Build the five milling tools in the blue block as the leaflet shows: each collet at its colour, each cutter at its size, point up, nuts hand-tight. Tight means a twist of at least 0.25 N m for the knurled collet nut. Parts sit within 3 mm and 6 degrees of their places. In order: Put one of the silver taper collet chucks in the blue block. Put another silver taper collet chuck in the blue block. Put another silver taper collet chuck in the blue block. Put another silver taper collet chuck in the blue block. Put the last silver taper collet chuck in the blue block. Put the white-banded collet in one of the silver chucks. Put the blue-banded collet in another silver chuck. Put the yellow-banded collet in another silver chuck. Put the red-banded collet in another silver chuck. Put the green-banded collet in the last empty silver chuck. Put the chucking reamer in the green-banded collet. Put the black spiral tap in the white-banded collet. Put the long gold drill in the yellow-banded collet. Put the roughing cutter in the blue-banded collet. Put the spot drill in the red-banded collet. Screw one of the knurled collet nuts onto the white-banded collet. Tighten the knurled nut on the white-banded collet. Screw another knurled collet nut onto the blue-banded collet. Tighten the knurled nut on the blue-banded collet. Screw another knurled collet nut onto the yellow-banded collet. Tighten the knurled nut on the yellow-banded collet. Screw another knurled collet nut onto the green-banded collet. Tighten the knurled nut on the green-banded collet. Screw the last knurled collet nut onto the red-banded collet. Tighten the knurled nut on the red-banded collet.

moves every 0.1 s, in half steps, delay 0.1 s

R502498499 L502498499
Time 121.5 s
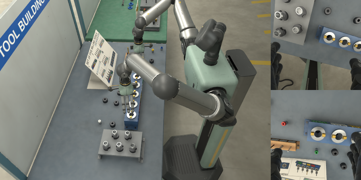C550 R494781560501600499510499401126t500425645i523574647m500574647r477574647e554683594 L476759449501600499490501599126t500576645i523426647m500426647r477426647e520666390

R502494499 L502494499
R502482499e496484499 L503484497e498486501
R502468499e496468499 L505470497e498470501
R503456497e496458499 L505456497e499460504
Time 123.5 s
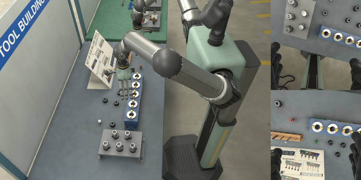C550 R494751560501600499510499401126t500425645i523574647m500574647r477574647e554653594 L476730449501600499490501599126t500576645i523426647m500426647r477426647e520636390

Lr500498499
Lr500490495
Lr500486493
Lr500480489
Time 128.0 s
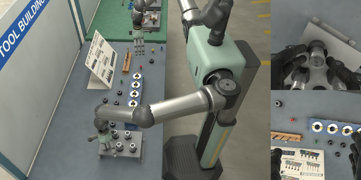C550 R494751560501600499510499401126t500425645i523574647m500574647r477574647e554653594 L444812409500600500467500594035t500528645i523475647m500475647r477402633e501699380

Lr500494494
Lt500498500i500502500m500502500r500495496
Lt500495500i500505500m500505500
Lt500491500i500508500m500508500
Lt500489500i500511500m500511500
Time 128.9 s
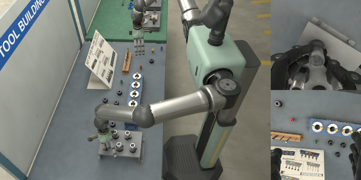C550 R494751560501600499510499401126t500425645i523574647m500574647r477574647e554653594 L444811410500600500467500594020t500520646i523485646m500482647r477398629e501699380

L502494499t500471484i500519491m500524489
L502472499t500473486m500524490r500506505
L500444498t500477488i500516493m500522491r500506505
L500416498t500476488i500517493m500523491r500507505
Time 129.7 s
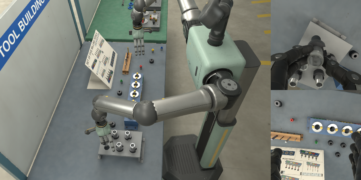C550 R494751560501600499510499401126t500425645i523574647m500574647r477574647e554653595 L444788411499600500472500596016t500517643i523487645m500483646r477411640e503682375

L544436564500530498500
L552462574500534500500
L555476579500536500500
L555490579500536500500
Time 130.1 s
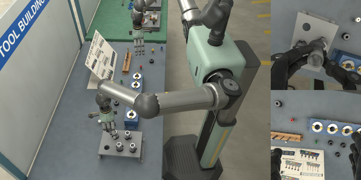C550 R494751560501600499510499401126t500425645i523574647m500574647r477574647e554653594 L452777423500600500491500600016t500517643i523487645m500483646r477413641e504675377

L555496579500536500500
L555500579502536500500
L555500579502536500500
L557502580500534500500
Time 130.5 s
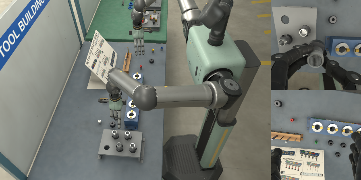C550 R494751560501600499510499401126t500425645i523574647m500574647r477574647e554653594 L463776441500600500519500598016t500517643i523487645m500483646r477413641e502673384

L560504584500534500500
L558512582500532500500
L554522575502526500500
L537530550502516500500m500527487
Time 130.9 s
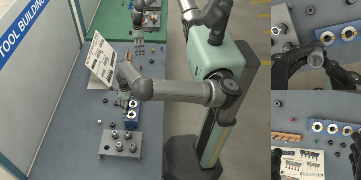C550 R494751560501600499510499401126t500425645i523574647m500574647r477574647e554653594 L475779459500600500543500590016t500517643i523487645m500483646r477413641e500674397

L523532526
L508520508
hold
hold
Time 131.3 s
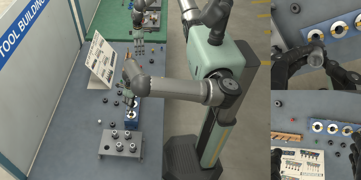C550 R494751560501600499510499401126t500425645i523574647m500574647r477574647e554653594 L480785467500600500549500587016t500517643i523487645m500483646r477413641e499678403

hold
L506520499497492503500
L506548499496484507500
L506566499496484507500
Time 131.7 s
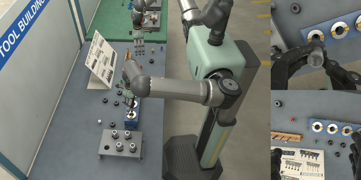C550 R494751560501600499510499401126t500425645i523574647m500574647r477574647e554653594 L480789467499600499545502589016t500517643i523487645m500483646r477413641e499682405

L502568499
L502564499500496502500
L503550497
L505526497
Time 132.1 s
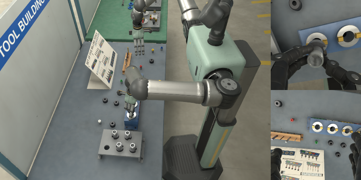C550 R494751560501600499510499401126t500425645i523574647m500574647r477574647e554653594 L480803467497600497540504592016t500517643i523487645m500483646r477413641e498690408

L504504499
hold
hold
hold
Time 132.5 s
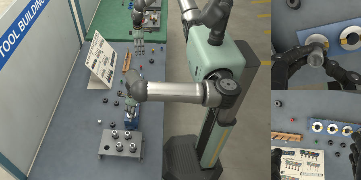C550 R494751560501600499510499401126t500425645i523574647m500574647r477574647e554653594 L481807467496600497540504592016t500517643i523487645m500483646r477413641e498693409

L500498498
L499500498
L500502498
L502504499
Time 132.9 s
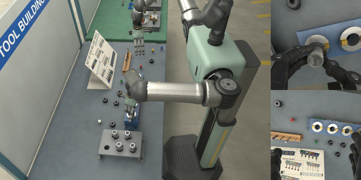C550 R494751560501600499510499401126t500425645i523574647m500574647r477574647e554653594 L480807467496600497540504592016t500517643i523487645m500483646r477413641e498693409

L504506499
L504506499t500473486m500528486
L502506499
L502506499
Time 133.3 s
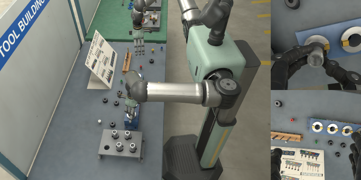C550 R494751560501600499510499401126t500425645i523574647m500574647r477574647e554653594 L480810467496600497540504592016t500517643i523487645m500483646r477413641e498695410

L502502499
hold
hold
L502500499t500486494i500511495m500515494
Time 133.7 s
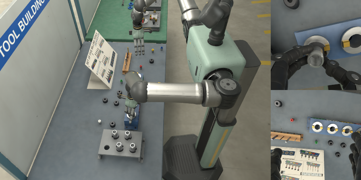C550 R494751560501600499510499401126t500425645i523574647m500574647r477574647e554653594 L480811467496600497540504592016t500517644i523487645m500483646r477413641e498696410

Lt500501500i500501500m500501500
Li500499500m500499500
hold
Lt500500499i500499500
Li500499500m500499500
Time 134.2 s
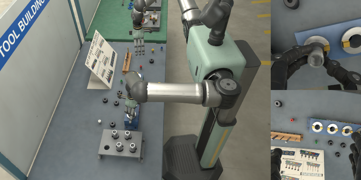C550 R494751560501600499510499401126t500425645i523574647m500574647r477574647e554653594 L480811467496600497540504592021t500519644i523485646m500481646r477413641e498696410

Lt500504500i500495500m500496500r500499499
Lt500509501i500489500m500492500r500492494
Lt500510501i500487500r500491494
Lt500506501i500493500m500496500r500489492
Lt500502501m500499500r500491492
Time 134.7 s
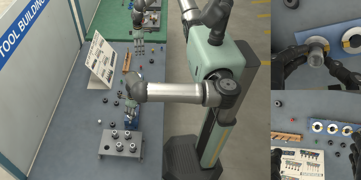C550 R494751560501600499510499401126t500425645i523574647m500574647r477574647e554653594 L480811467496600497540504592033t500526644i523476646m500475646r477408638e498696410

hold
L502484499
L502460499i500501501e499468498
L502442482500496500500
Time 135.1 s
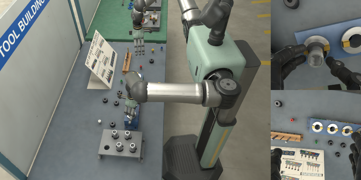C550 R494751560501600499510499401126t500425645i523574647m500574647r477574647e554653594 L480809467496600497540504592036t500528645i523473646m500474646r477403634e498693410

L505442454500486500500r500496497
L505458427502476499500
L503480410502468499500
L504494406502464499500r500496496
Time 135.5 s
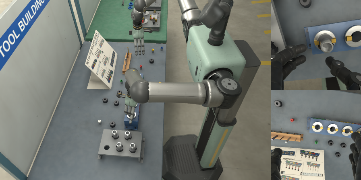C550 R494751560501600499510499401126t500425645i523574647m500574647r477574647e554653594 L481799459496600497531504595036t500528645i523474647m500474646r477402633e498687400

L505500413502464499500r500496497
L506500417502464499500
R504498501 L505498419502464499500
L504498415502464499500
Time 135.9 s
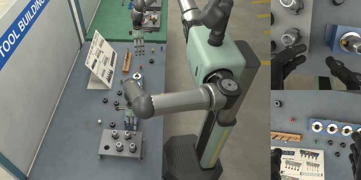C550 R494751560501600499510499401126t500425645i523574647m500574647r477574647e554653594 L481799440497600499504501600036t500528645i523474647m500474646r477399631e501687381

L505500413502464499500
L506500409501464496500
L505500402501466496500e536496428
L505500411500474498500e536494435
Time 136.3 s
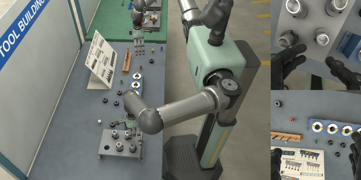C550 R494751560501600499510499401126t500425645i523574647m500574647r477574647e554653594 L482799419500600500474500596036t500528645i523474647m500474646r477397629e509687360

L505500429500486500500e531496450
L503498455
L503498480
L503500497500500500500
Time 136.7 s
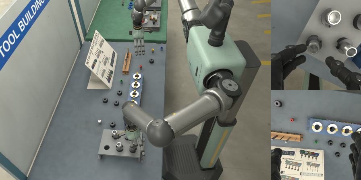C550 R494751560501600499510499401126t500425645i523574647m500574647r477574647e554653594 L483799406500600500465500594036t500528645i523474647m500474646r477397629e514686352

hold
hold
L503514497
L503532495500498500500
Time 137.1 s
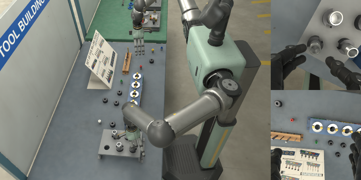C550 R494751560501600499510499401126t500425645i523574647m500574647r477574647e554653594 L483799406500600500465500594036t500528645i523474647m500474646r477397629e514686352

L503542497
L502544499
L502538499
L502526499
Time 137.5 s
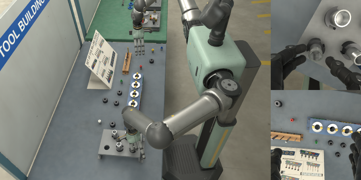C550 R494751560501600499510499401126t500425645i523574647m500574647r477574647e554653594 L483807405500600500464500593036t500528645i523474647m500474646r477397629e513692353

L502512499
hold
hold
hold
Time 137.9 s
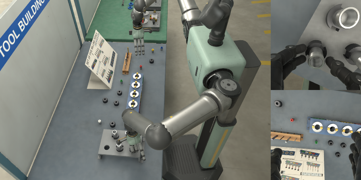C550 R494751560501600499510499401126t500425645i523574647m500574647r477574647e554653594 L483811405500600500464500593036t500528645i523474647m500474646r477397629e513694354

Lt500498500i500503500m500502500
L502500499t500494500i500506500m500505500
Lt500491500i500509500m500508500
Lt500489500i500511500m500510500
Lt500489500i500506500m500511500
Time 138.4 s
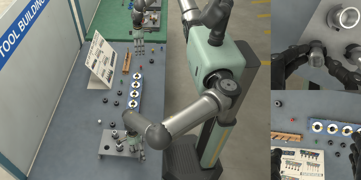C550 R494751560501600499510499401126t500425645i523574647m500574647r477574647e554653594 L483811405500600500464500593025t500522645i523480647m500479647r477397629e513694354

L502498499t500500499i500506500m500501500
Lt500493497i500505498m500505498r500501501
Lt500481491i500514494m500515493r500505504
Lt500470485i500520490m500524490r500506505
